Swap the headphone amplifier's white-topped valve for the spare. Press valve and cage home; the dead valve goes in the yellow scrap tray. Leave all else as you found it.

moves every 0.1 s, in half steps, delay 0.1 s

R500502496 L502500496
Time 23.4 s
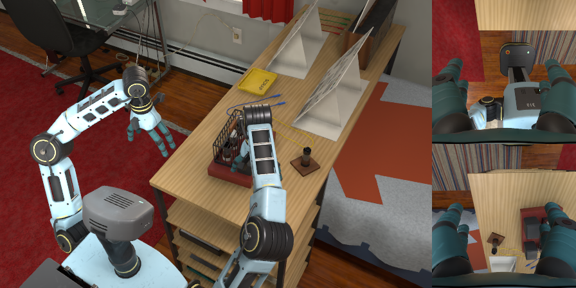C546 R517725435500600500415500553111t519434631i519566631m481566631r481434631e521694360 L440710457500600500585500447112t519566631i519434631m481434631r481566631e379691436

R502498496 L501496498
R502488496e482484521 L501486498e479494508
R502476496e483468519 L502472496e479480508
R500458496e483452519 L502456496e479464508
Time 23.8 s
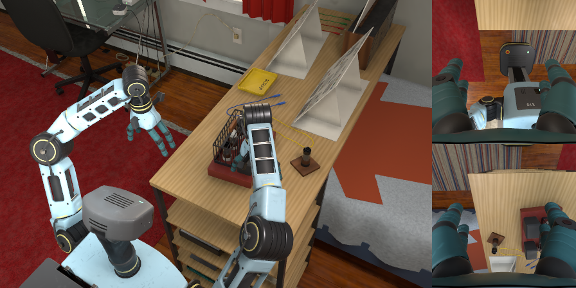C546 R517724435500600500415500553111t519434631i519566631m481566631r481434631e521694360 L440709457500600500585500447112t519566631i519434631m481434631r481566631e379691436

R500444496e480446522 L502442496e482456507
R502438496e479444524 L502436496e484452506
R502442496e480444522 L502440496e482452507
R502442496e482444523 L503440497e482452507
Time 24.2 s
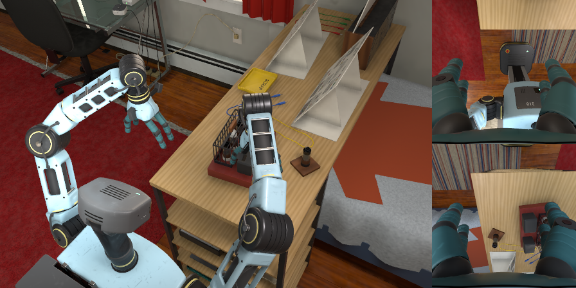C546 R517714435500600500415500553111t519434631i519566631m481566631r481434631e520686360 L440699457500600500585500447112t519566631i519434631m481434631r481566631e380683436

R502444494e482442521 L503442499e479452508
R502446494e482442521 L501442498e478452510
R502448494e480442520 L501446498e476454509
R502448496e480444520 L502448496e476454509
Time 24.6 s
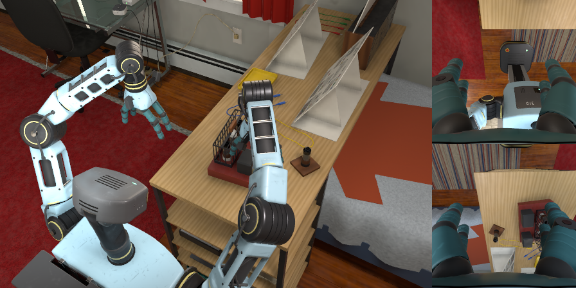C546 R517705435500600500415500553111t519434631i519566631m481566631r481434631e520677360 L440690457500600500585500447112t519566631i519434631m481434631r481566631e380674436

R502450496e482444521 L502448496e476454509
R500448496e482442521 L502446496e476454509
R500448496e482442521 L502444496e476454509
R502446494e480442522 L502444496e478454510
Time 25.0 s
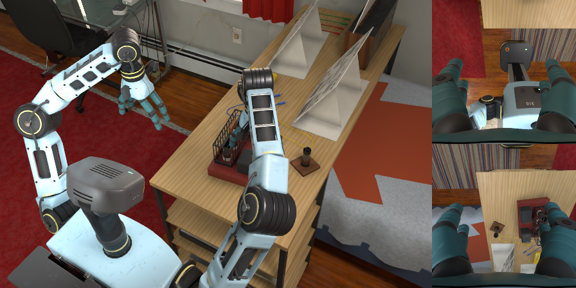C546 R517696435500600500415500553111t519434631i519566631m481566631r481434631e521668360 L440681457500600500585500447112t519566631i519434631m481434631r481566631e380665436

R502452494e482444521 L502450496e476456511
R502462494e486446518 L503460499e471458511
Re486462518 L503476499e469474511
R502492496
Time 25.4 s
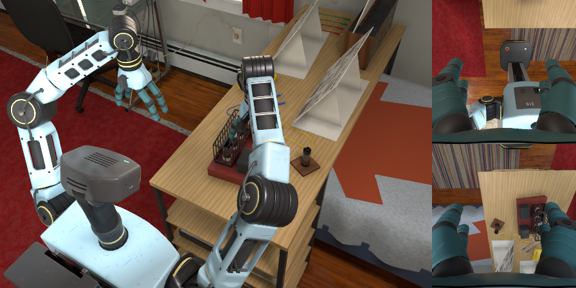C546 R517688435500600500415500553111t519434631i519566631m481566631r481434631e521659360 L440673457500600500585500447112t519566631i519434631m481434631r481566631e380656436

hold
L502498496
hold
hold
B500501499
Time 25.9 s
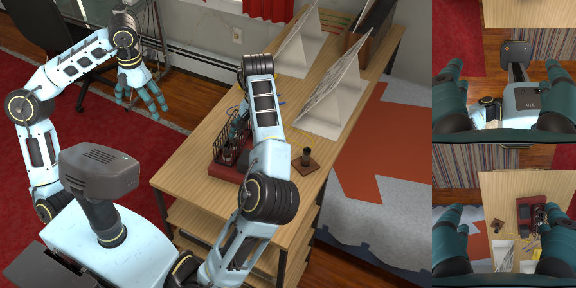C546 R517688435500600500415500553111t519434631i519566631m481566631r481434631e521656359 L440673457500600500585500447112t519566631i519434631m481434631r481566631e379653436

B500505497
B499511494
B498518489
B497525485
